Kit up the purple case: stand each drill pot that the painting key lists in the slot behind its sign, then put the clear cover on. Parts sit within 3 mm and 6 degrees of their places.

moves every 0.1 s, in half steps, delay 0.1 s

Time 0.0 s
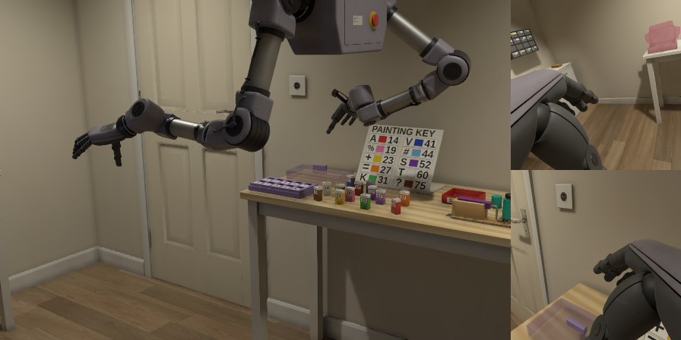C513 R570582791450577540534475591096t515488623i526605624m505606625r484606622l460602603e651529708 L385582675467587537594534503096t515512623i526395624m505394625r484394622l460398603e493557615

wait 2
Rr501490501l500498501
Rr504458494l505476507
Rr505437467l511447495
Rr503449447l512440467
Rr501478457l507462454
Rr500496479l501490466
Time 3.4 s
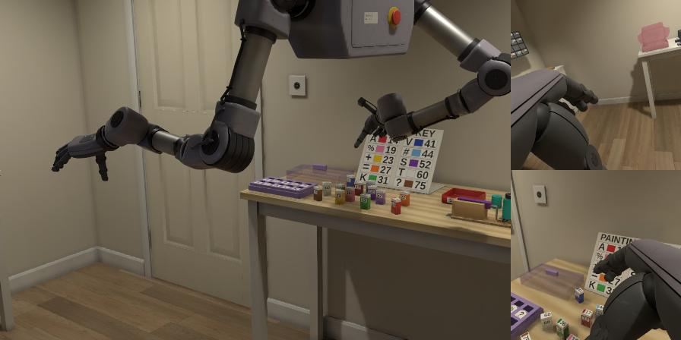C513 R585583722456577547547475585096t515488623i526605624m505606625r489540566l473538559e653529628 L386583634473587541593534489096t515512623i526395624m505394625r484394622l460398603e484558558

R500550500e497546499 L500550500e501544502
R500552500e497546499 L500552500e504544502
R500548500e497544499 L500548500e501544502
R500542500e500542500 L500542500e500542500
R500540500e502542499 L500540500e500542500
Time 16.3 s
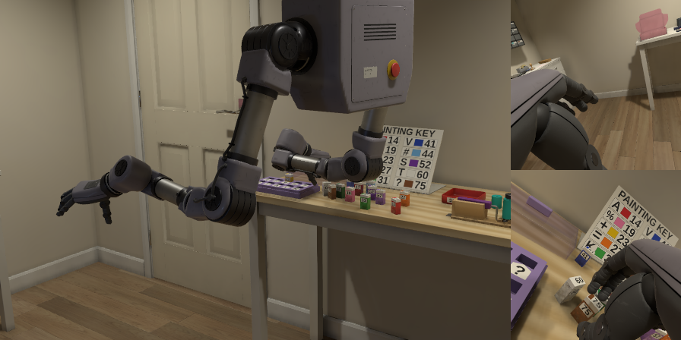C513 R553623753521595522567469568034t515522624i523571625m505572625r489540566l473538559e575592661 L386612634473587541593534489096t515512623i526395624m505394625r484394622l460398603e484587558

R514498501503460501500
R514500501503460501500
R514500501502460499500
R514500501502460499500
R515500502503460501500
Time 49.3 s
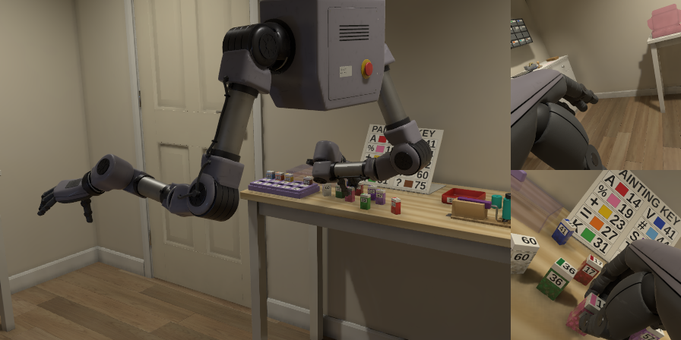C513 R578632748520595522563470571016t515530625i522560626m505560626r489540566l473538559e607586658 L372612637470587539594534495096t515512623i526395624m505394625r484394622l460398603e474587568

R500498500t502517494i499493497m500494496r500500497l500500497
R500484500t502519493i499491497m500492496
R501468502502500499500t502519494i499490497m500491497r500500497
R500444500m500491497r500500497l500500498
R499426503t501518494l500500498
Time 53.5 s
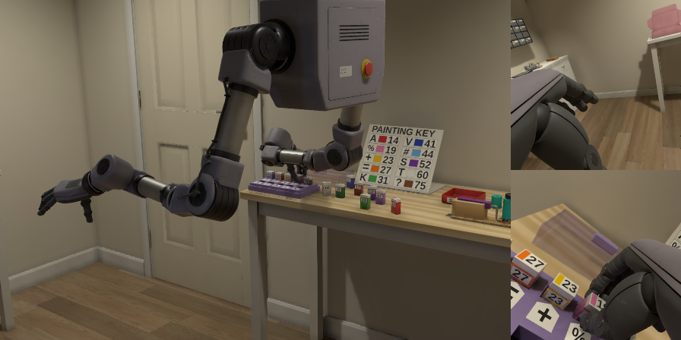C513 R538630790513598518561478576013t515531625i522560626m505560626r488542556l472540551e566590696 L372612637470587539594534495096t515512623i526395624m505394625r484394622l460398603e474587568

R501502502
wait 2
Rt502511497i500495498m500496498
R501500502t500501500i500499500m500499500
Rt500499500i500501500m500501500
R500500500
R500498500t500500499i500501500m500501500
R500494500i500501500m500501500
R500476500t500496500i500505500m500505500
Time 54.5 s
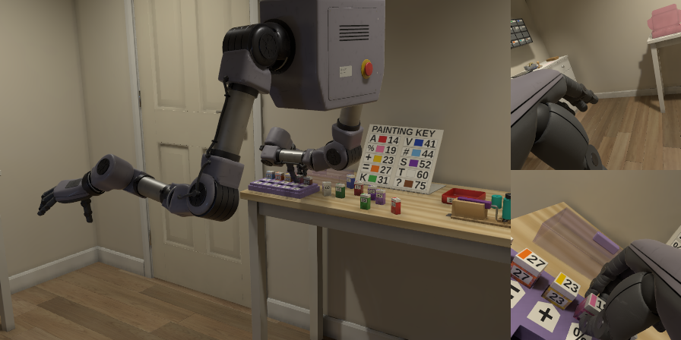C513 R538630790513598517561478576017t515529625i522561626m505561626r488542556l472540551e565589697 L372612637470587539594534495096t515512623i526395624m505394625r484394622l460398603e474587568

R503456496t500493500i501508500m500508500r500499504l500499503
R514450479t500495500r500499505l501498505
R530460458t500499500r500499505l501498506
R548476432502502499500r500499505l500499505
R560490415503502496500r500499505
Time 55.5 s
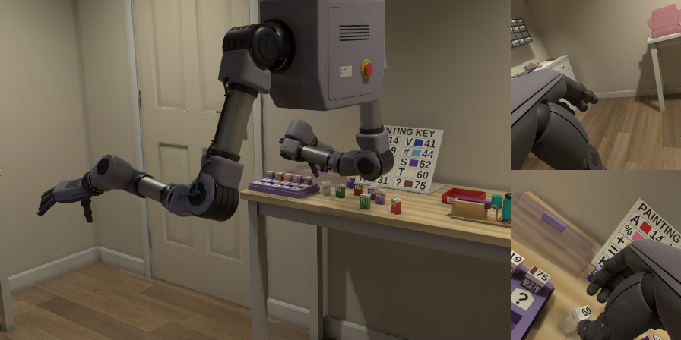C513 R557619763516597519562475574030t515524625i522569626m505569626r489540566l473538559e586593673 L372612637470587539594534495096t515512623i526395624m505394625r484394622l460398603e474587568

R566502405503502496500
R567502407503502496500
R566502405503504496500
R563508409
R561514412502502499500
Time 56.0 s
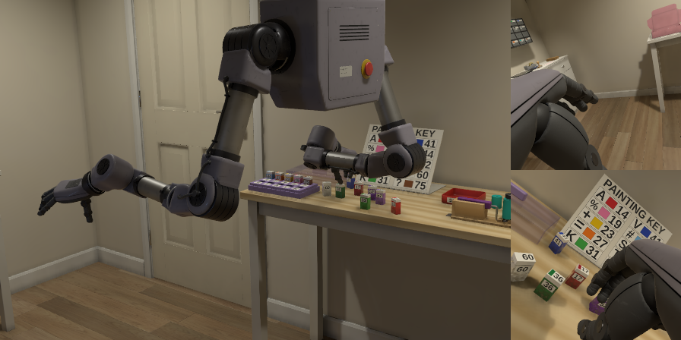C513 R574620738519596522563471572030t515524625i522569626m505569626r489540566l473538559e601585647 L372612637470587539594534495096t515512623i526395624m505394625r484394622l460398603e474587568

R548520432502502499500
R533520451
R518514473
R508506489
hold
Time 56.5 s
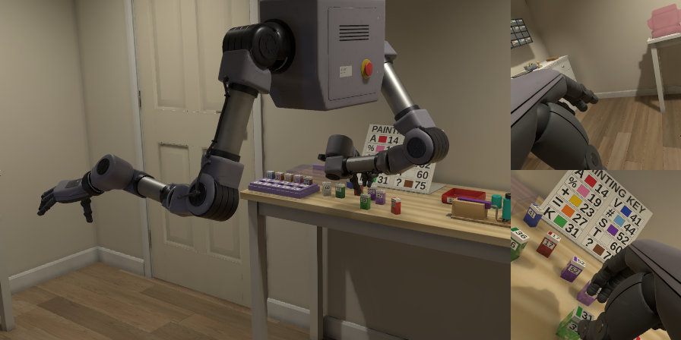C513 R585623722520595523564470571030t515524625i522569626m505569626r489540566l473538559e609573630 L372612637470587539594534495096t515512623i526395624m505394625r484394622l460398603e474587568

hold
R503514505
R507528510500502500500
R507534510
R505532506499502498500t500502500i500496500m500497500
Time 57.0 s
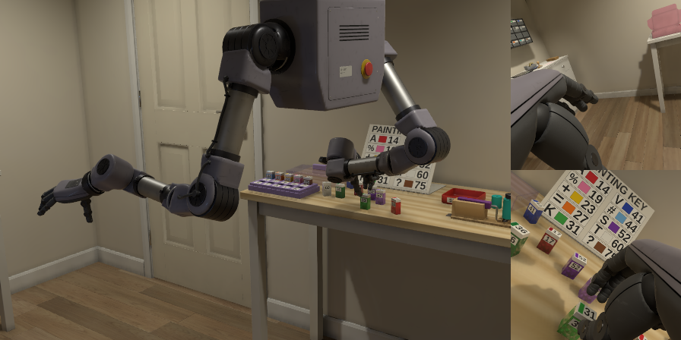C513 R586626723520595523564470570030t515524625i522569626m505569626r489540566l473538559e610574631 L372612637470587539594534495096t515512623i526395624m505394625r484394622l460398603e474587568

R501524502t500506500i499493500m500494500
R500516500i499493500m500494500
R500510500t500505500i499493499m500494499
Rt500505500i499493499m500494499
R500502500t500500499i500498500m500494500
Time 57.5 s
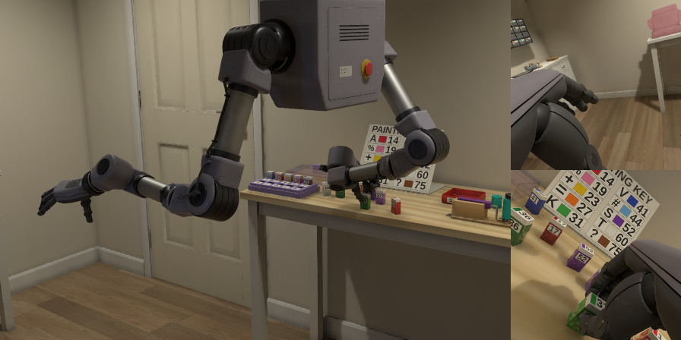C513 R587632724521595522565470570018t515530625i522562626m505563626r489540566l473538559e610575634 L372612637470587539594534495096t515512623i526395624m505394625r484394622l460398603e474587568

Rt501505498i500498499m500498499
Rt501512497i500495498m500497498r500500498l500500499
R500498500t502518495i499492497m500494496r500500497l500500497
R500484500t502518495i499491497
R500466500i499490497m500492497r500500497
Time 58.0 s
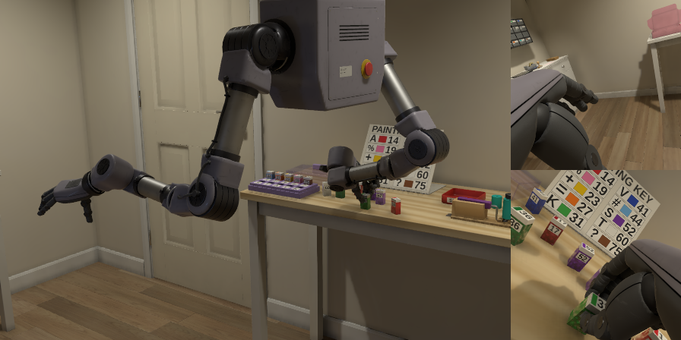C513 R587632724521595522565470570014t515532624i522560625m505561625r489540564l473538558e610575634 L372612637470587539594534495096t515512623i526395624m505394625r484394622l460398603e474587568

R500442500r500500497l500500498
R497428504501500502500l500500498
R485430515503500501500m500493497r500500497l500500498
R470444529503498501500l500501498
R447462550504496500500
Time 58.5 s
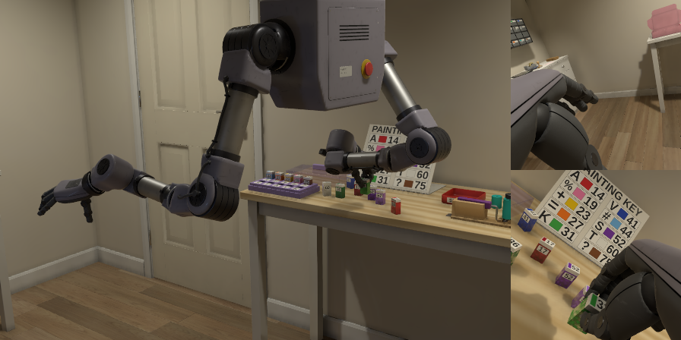C513 R586618725520595522565470570013t515532624i522560625m505560625r489540560l473538554e610574632 L372612637470587539594534495096t515512623i526395624m505394625r484394622l460398603e474587568

R432482564506496499500r500501498l500501498
R419494574507496501500
R420498573508496503500
R421500574508494503500r500501499l500501499
R421500574507494501500
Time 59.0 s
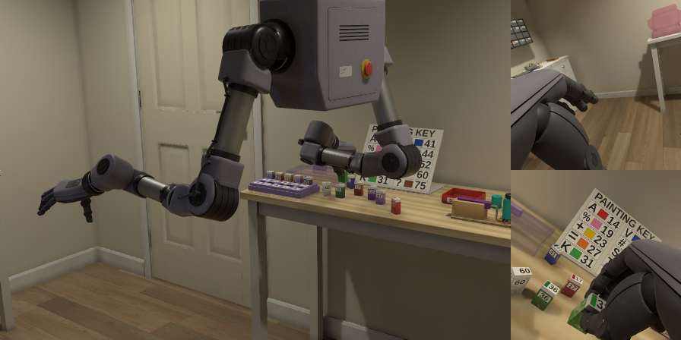C513 R568613741519594528563467570013t515532624i522560625m505560625r488541557l473539552e594587646 L372612637470587539594535495096t515512623i526395624m505394625r484394622l460398603e474587568

R418500576507494501500
R419500574508494503500r500501499l500501499
R420502573508494503500
R424508571507496501500
R438522559505496502500
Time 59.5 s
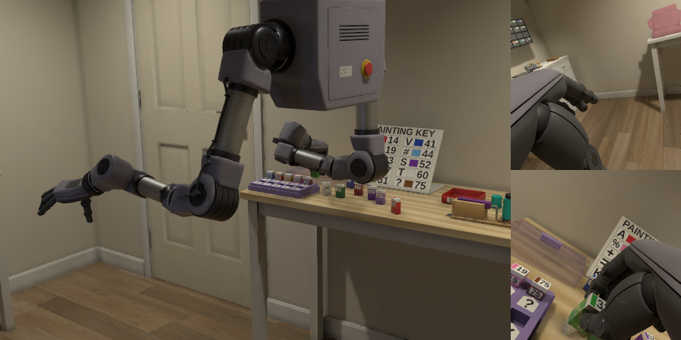C513 R545613763516592536559462571013t515532624i522560625m505560625r488543556l472540550e573593668 L372612637470587539594535495096t515512623i526395624m505394625r484394622l460398603e474587568

R451536545
R476544524503498501500
R491540509
R500526500
hold
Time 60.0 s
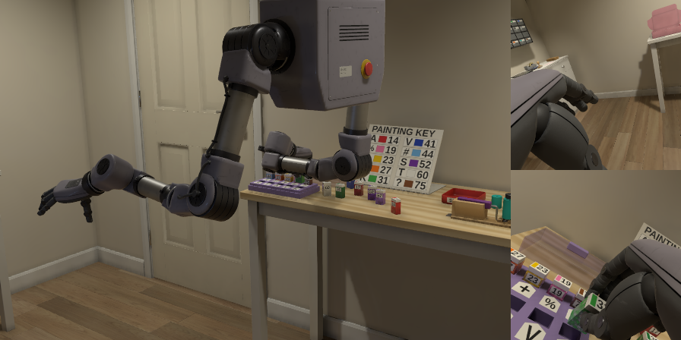C513 R537622771516591538558460571013t515531624i522560625m505560625r488543556l472540550e568593673 L372612637470587539594534495096t515512623i526395624m505394625r484394622l460398603e474587568

R500502500
hold
hold
R500502500499500503500
R503506501497502504500
R504510503497504506500
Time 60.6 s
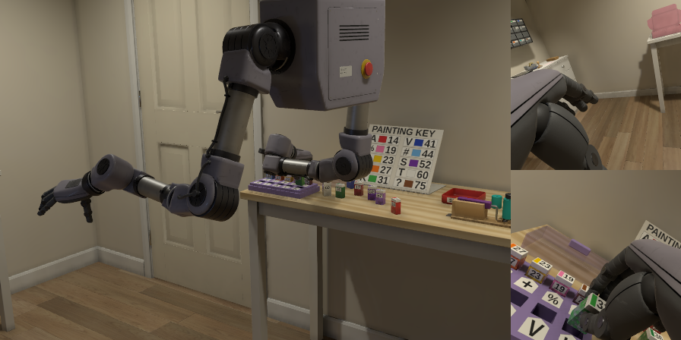C513 R537623771515591538559461571013t515531624i522560625m505560625r488543556l472540550e569593673 L372612637470587539594534495096t515512623i526395624m505394625r484394622l460398603e474587568

R502510504497504506500
R502508499
R500508496496502502500
R502508499494500501500
R500508504489498501500
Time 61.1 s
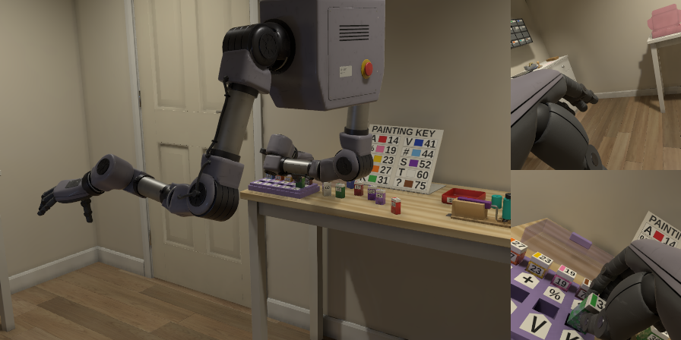C513 R537625771512593535562465570013t515532624i522560625m505560625r488543556l472540550e569593674 L372612637470587539594534495096t515512623i526395624m505394625r484394622l460398603e474587568

R501510506485498501500
R500510509485500501500
R502510508485500501500
R501508506487500500500
R501508506487500500500
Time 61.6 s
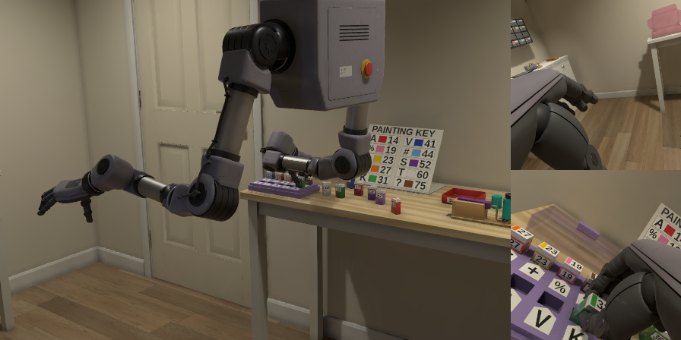C513 R537628772511596524562474574013t515532624i522560625m505560625r488543556l472540550e569593679 L372612637470587539594534495096t515512623i526395624m505394625r484394622l460398603e474587568

R499510507489500501500
R501512506491500500500
R501510502
R501506502497500499500
hold
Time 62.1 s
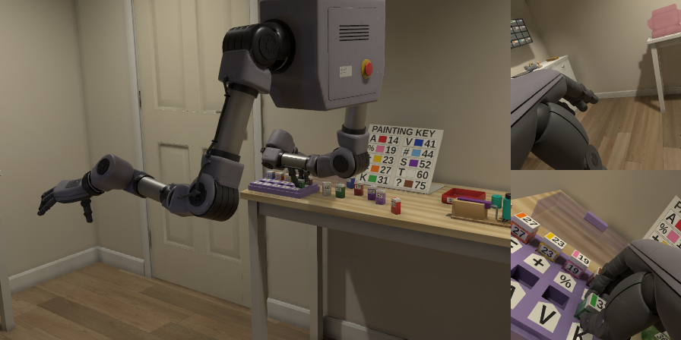C513 R537631773510598516562481576013t515531624i522560625m505560625r488543556l472540550e568593683 L372612637470587539594534495096t515512623i526395624m505394625r484394622l460398603e474587568

R500502500
hold
Rt501511497i500495498m500496499
Rt500502500i500499500m500499500
R500500500t500499500i500501500m500501500
hold
R500500500t500499500i500501500m500501500
R500498500i500501500m500501500
R500490500t500496500i500504500m500504500
R500472500t500493500i501507500m500507500r500498504l500498504
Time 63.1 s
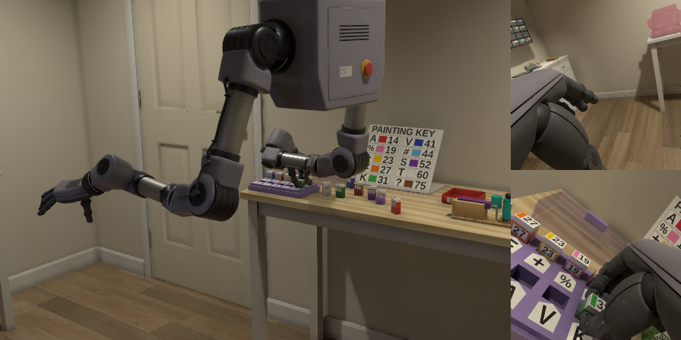C513 R537630773511598515562482577018t515529625i522562626m505562625r488543556l472540550e568593683 L372612637470587539594534495096t515512623i526395624m505394625r484394622l460398603e474587568

R506458503t500495500r500497506l500499504
R520454508502504499500t500499500r500498508l500499505
R540462517501510497500l500499505
R566474527503516496500r500500504
R584486536503520494500l500499503
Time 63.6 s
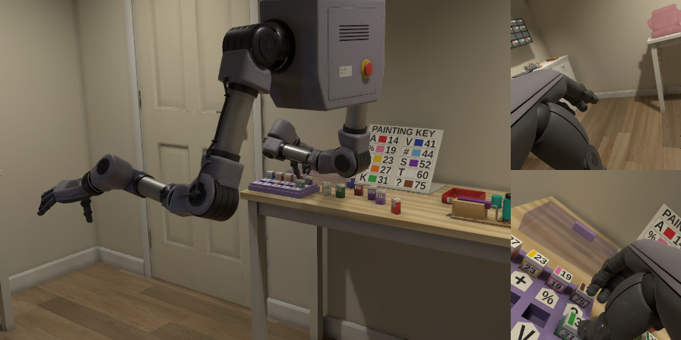C513 R541621775512598515564481575029t515524625i522569626m505569625r489540564l473539556e570592686 L372612637470587539594534495096t515512623i526395624m505394625r484394622l460398603e474587568

R594496537505524493500
R591500536505526493500r500500501
R594500537505528493500
R594504537503526494500
R589510537503522494500
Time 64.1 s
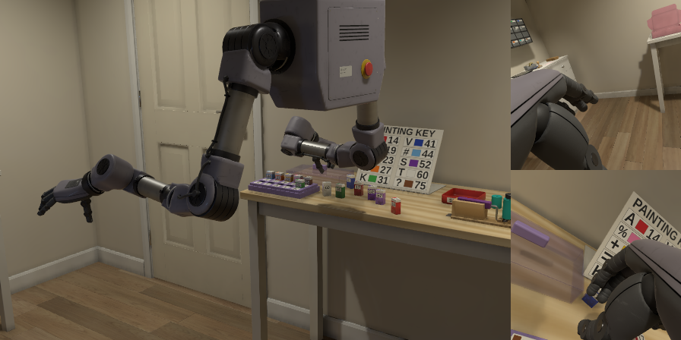C513 R565620784520597516577474558029t515525625i522569626m505569625r489540566l473538559e586589698 L372612637470587539594534495096t515512623i526395624m505394625r484394622l460398603e474587568

R579516531503518494500
R559516523502512495500
R540516516501508497500
R520510508
hold
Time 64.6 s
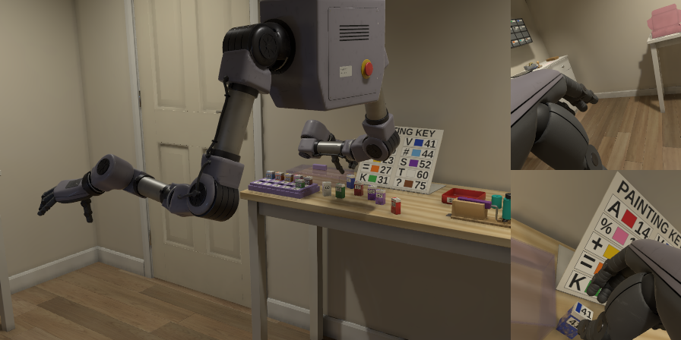C513 R583623792526595515583470546029t515525625i522569626m505569625r489540566l473538559e596584705 L372612637470587539594534495096t515512623i526395624m505394625r484394622l460398603e474587568

hold
hold
R504514503
R509526504500502500500
R509534504
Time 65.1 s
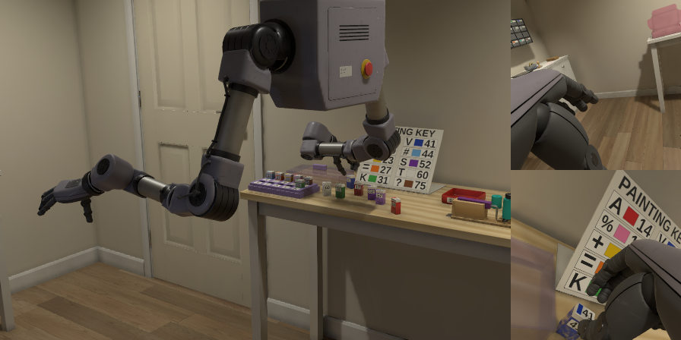C513 R585626792527595515584470546029t515525625i522569626m505569625r489540566l473538559e597584705 L372612637470587539594534495096t515512623i526395624m505394625r484394622l460398603e474587568

R506532503t500503500i500497500m500498500
R504526503t500506500i499494500m500495500
R501516502t500506500i499494500m500495500
R500508500t500506500i499494500m500495500
R500504500t500506500i499494500m500495500
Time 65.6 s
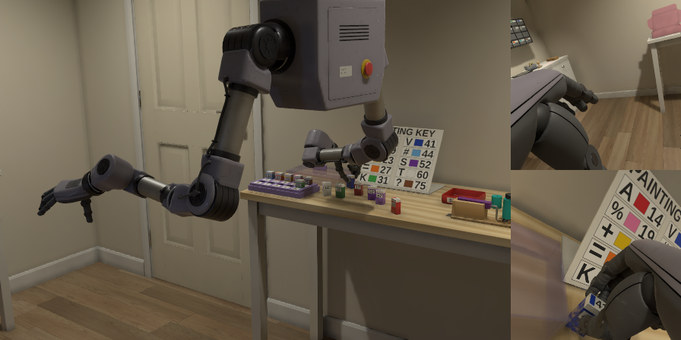C513 R586632793527595514584470545018t515530625i522563626m505564625r489540566l473538559e595585705 L372612637470587539594534495096t515512623i526395624m505394625r484394622l460398603e474587568

Rt500500499i500498500m500495500
Rt501505498i500496498m500498499
Rt502512496i499493497m500496497r500500498l500500498
R499498498t502519494i499491497m500494497r500500497
R500484500t502519494m500494497l500500497
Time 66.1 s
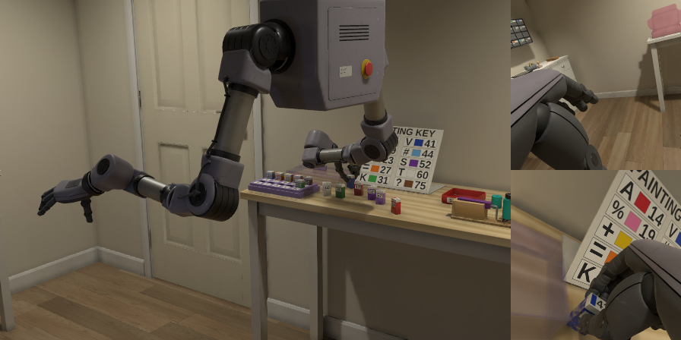C513 R586632793527595514584470545015t515531624i522561625m505561625r489540565l473538558e595585705 L372612637470587539594534495096t515512623i526395624m505394625r484394622l460398603e474587568

R500466500i499491497r500500497
R501442502m500493497r500500497l500500498
R497426499500498500500l500500498
R478430493502494499500r500500497l500500498
R454444485504490500500
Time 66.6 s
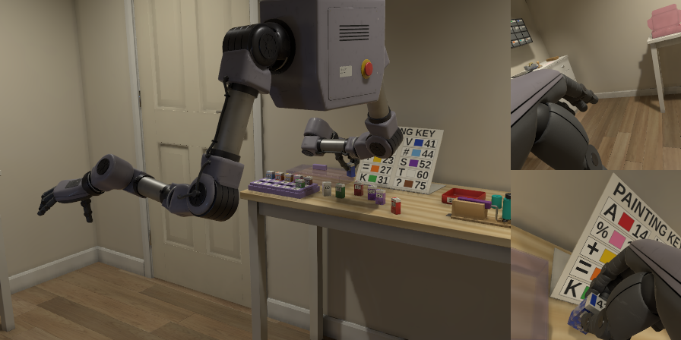C513 R586619793526595515583469546014t514532624i522561625m505561625r489540561l473538555e599583707 L372612637470587539594534495096t515512623i526395624m505394625r484394622l460398603e474587568

R423466477504484500500r500501497l500501498
R403484474506480499500
R395496471509478500500
R392500470509474500500r500501499l500501499
R394502469509474500500
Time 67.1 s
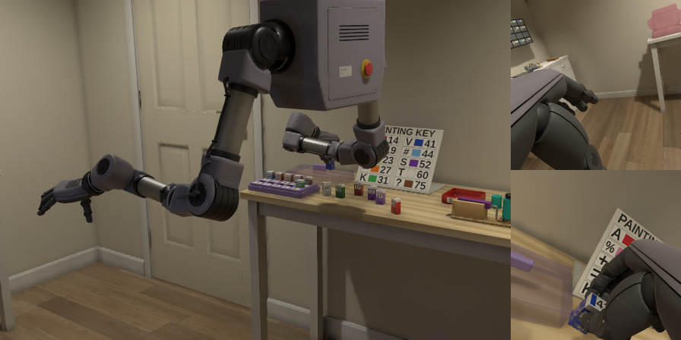C513 R563613787523594525575466557014t514532624i522561625m505561625r488541557l473539552e586588699 L372612637470587539594535495096t515512623i526395624m505394625r484394622l460398603e474587568

R394502469510474502500
R392506470508476503500r500501499l500501499
R397510470507478501500
R411524476507482501500
R436538481504486500500
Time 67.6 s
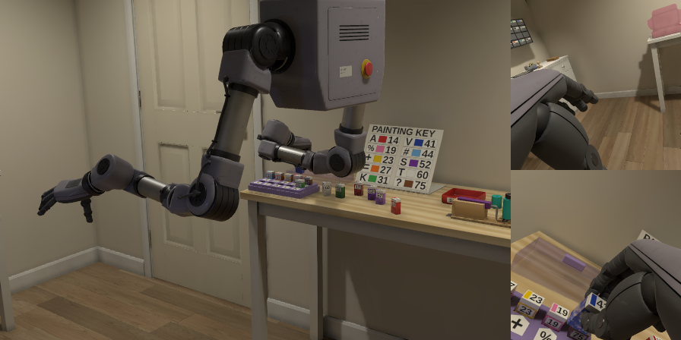C513 R535614779517592536561462569014t514532624i522561625m505561625r488543556l472540551e566592684 L372612637470587539594535495096t515512623i526395624m505394625r484394622l460398603e474587568

R465544489
R487542497
R498528501
R503510501501500502500
hold
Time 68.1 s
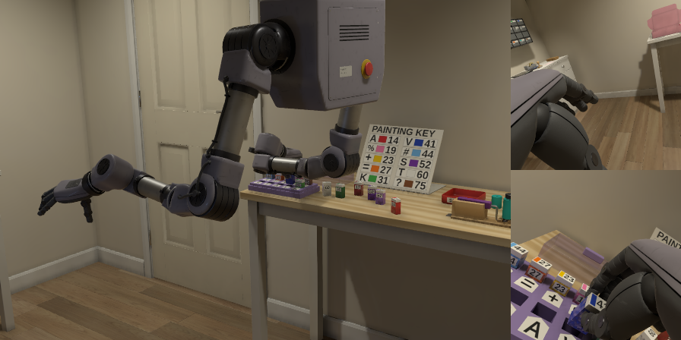C513 R528623777515591538558460571014t514532624i522561625m505561625r488543556l472540551e561592680 L372612637470587539594534495096t515512623i526395624m505394625r484394622l460398603e474587568

hold
R500500500
hold
R500502500
R501504502499504503500
R500508504498508505500
R499510503499508507500
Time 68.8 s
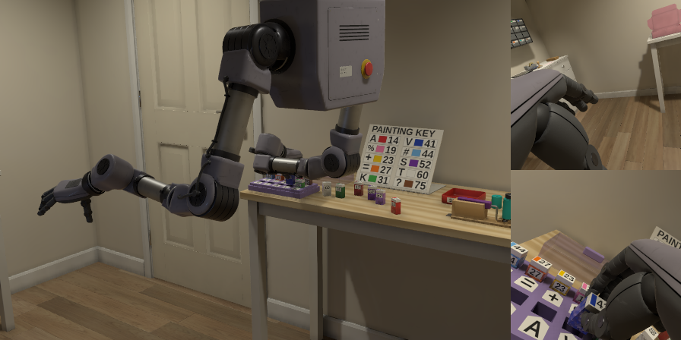C513 R529623777515591538559461571014t514532624i522561625m505561625r488543556l472540551e561592680 L372612637470587539594534495096t515512623i526395624m505394625r484394622l460398603e474587568

R501510497
R502508495498502501500
R502508499493500499500
R498508505489498501500
R500510509485498501500
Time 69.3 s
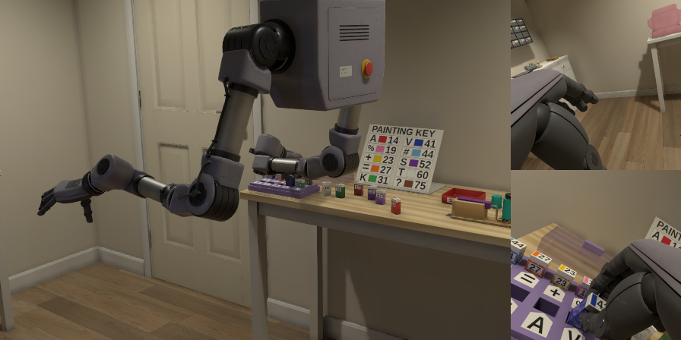C513 R529626777513593536563464569013t514532624i522560625m505561625r488543556l472540551e560592681 L372612637470587539594534495096t515512623i526395624m505394625r484394622l460398603e474587568

R502510508485500501500
R500508509485500501500
R499508507487500500500
R502510508487500500500
R501510506489500501500
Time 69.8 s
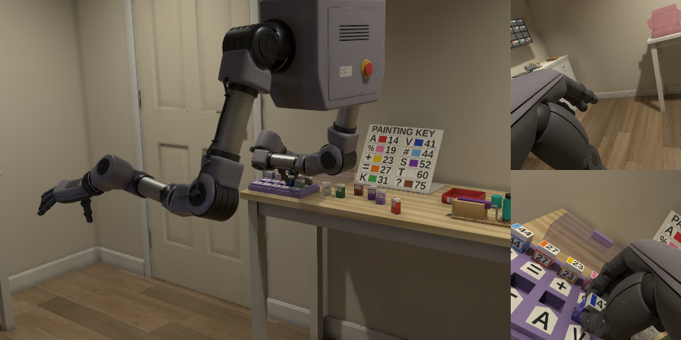C513 R529628779512596524563474574013t514532624i522560625m505561625r488543556l472540551e559591686 L372612637470587539594534495096t515512623i526395624m505394625r484394622l460398603e474587568

R500510504492500502500
R499508503496500500500
R501504502
hold
hold
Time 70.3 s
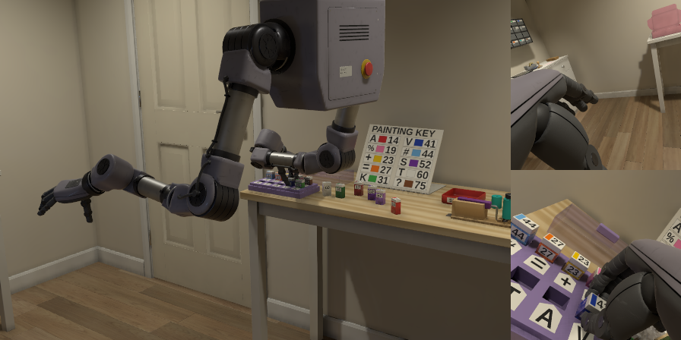C513 R529630780512598517563479575013t514532624i522560625m505561625r488543556l472540551e559591689 L372612637470587539594534495096t515512623i526395624m505394625r484394622l460398603e474587568

Rt502509498i500495499m500497499
R500500500t500501500i500500501m500499500
Rt500499500i500501500m500501500
R500500500
R500498500t500500499i500501499m500501499
R500494500t500499500i500501500m500501500
R500476500t500495500i501505500m500505500
R504458498t501494500i501506500m500506501r500498505l500499504
R517450485500502500500t501496500r500499505l501497505
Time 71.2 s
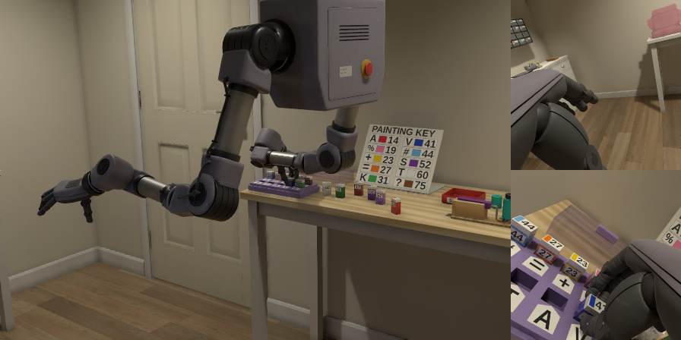C513 R529628780512598517563479575020t514529624i522564626m505564625r488543556l472540551e559591689 L372612637470587539594534495096t515512623i526395624m505394625r484394622l460398603e474587568

R537460467499506498500r500499505l501498506
R559476445501510497500i500501500r500499505l500499504
R572490431501514497500r500499505l500500503
R579498423501516497500l500500502
R582500424501516497500
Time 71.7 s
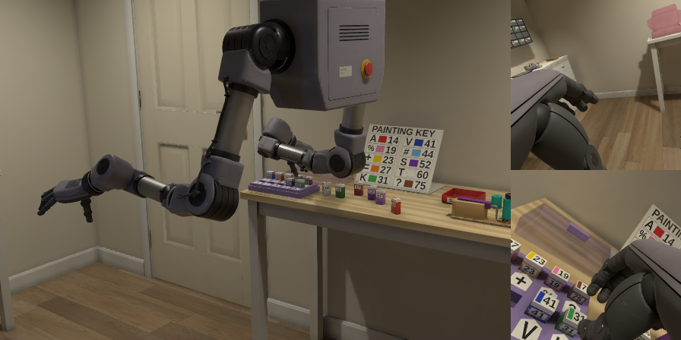C513 R540620769514598517567478571029t515525624i522569625m505569625r489540564l473538558e567593681 L372612637470587539594534495096t515512623i526395624m505394625r484394622l460398603e474587568

R582500424500518496500
R580502425500520496500
R582502424502520495500
R584502423502520495500
R582500424500522496500
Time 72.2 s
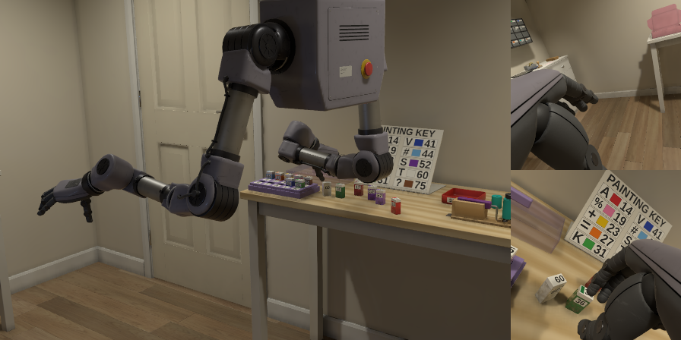C513 R562620749519597516577475559029t515525624i522569625m505569625r489540566l473538559e584592664 L372612637470587539594534495096t515512623i526395624m505394625r484394622l460398603e474587568

R582500424501522497500
R580502425501520497500
R580502425500518496500
R584500423500518496500
R582502424500518496500
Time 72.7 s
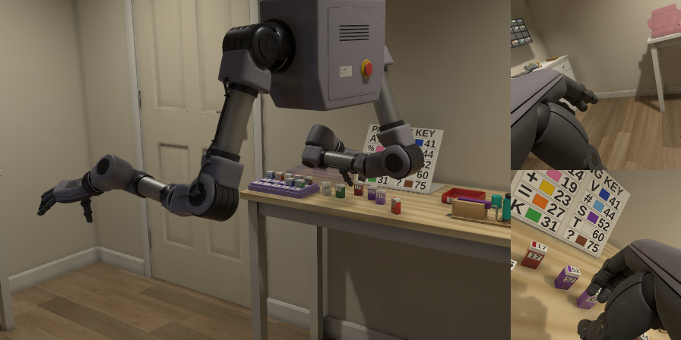C513 R583620729524596513586473544029t515525624i522569625m505569625r489540566l473538559e601585648 L372612637470587539594534495096t515512623i526395624m505394625r484394622l460398603e474587568

R580508425501516497500
R574512430501512497500
R561516444501508497500
R542516460499506498500
R523512479
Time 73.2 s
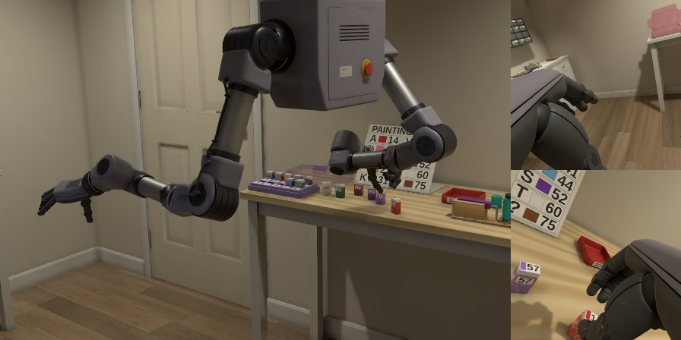C513 R603622711528595511590470533029t515525624i522569625m505569625r489540566l473538559e616571634 L372612637470587539594534495096t515512623i526395624m505394625r484394622l460398603e474587568

R508504494
hold
hold
R505514502
R512528505
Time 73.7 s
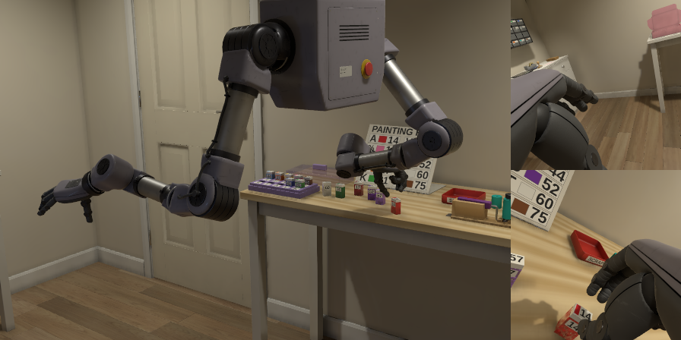C513 R606623708528595510590470532029t515525624i522569625m505569625r489540566l473538559e618569632 L372612637470587539594534495096t515512623i526395624m505394625r484394622l460398603e474587568

R512534505
R506534503t500502500i500498500m500498500
R503528501t500505500i499495500m500495500
R502518499m500495500
R500510500t500504500i499494500m500495500
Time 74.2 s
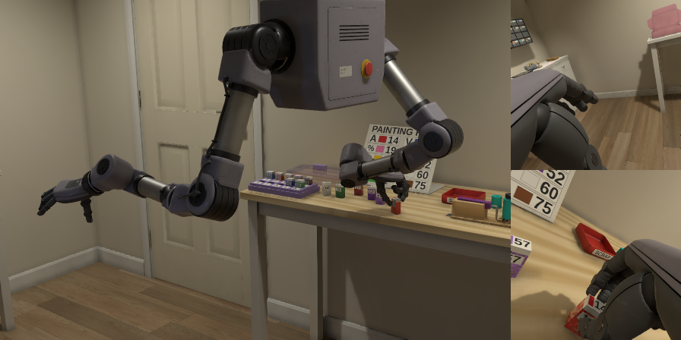C513 R608631709529595510590470532023t515528624i522566626m505566625r489540566l473538559e620570635 L372612637470587539594534495096t515512623i526395624m505394625r484394622l460398603e474587568

Rt500504500i499494500m500495500
Rt500504500i499494500m500495500
Rt500499500i500499500m500494500
Rt501506498i500496498m500498498
R500498500t501513496i500494497m500496497r500500497l500500498
